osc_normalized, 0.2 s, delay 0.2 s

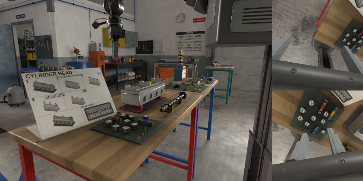R 517 -82 330, 0 0 -100, 49 -87 0, 42. L 582 286 470, 0 0 -100, 0 -100 0, 110. Base. Camera 197 679 343, 27 -94 -21, -96 -28 0

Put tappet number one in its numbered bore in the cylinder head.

[-0.090, 0.020, -0.121, 0.000, -0.003, -0.341, 0.24, 0.000, 0.000, 0.000, 0.000, 0.000, 0.000, -1.00, 0.000, 0.000, 0.000]
